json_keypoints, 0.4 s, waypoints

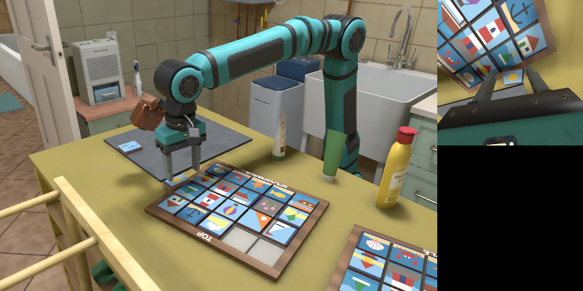R 765 -77 65, 0 0 -100, 100 -9 0, 65. Camera 1180 494 507, -60 -64 -47, -73 68 1
{"arm": {"points": [765.3, -77.1, 184.5, 723.0, -72.8, 64.5, 807.9, -80.6, 64.6]}}

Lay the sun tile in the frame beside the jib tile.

{"arm": {"points": [765.1, -109.6, 180.4, 723.5, -99.5, 60.4, 806.2, -120.4, 60.3]}}
